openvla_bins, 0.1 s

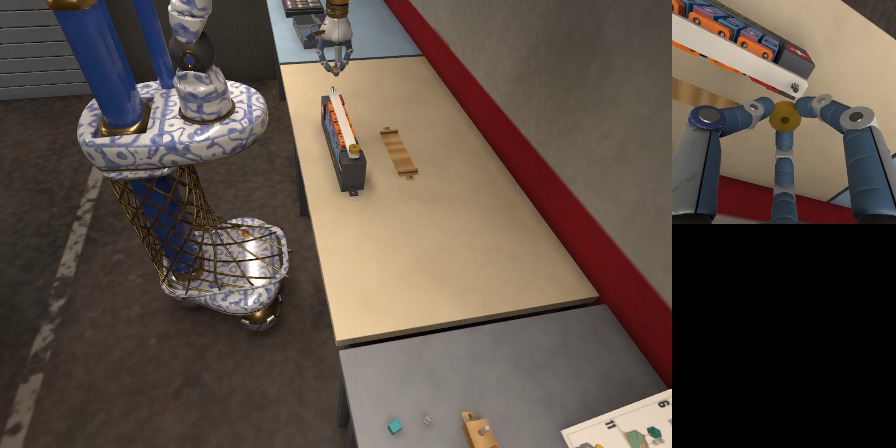R -2 -457 1134, -3 66 75, -13 -75 65, 23, tips 0 -19 146, 17 10 146, -17 11 146. Base. Camera 1607, 3 -66 -75

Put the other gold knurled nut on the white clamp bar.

127 129 132 129 106 103 15 128 128 128 128 128 128 128 128 128 128 128 128
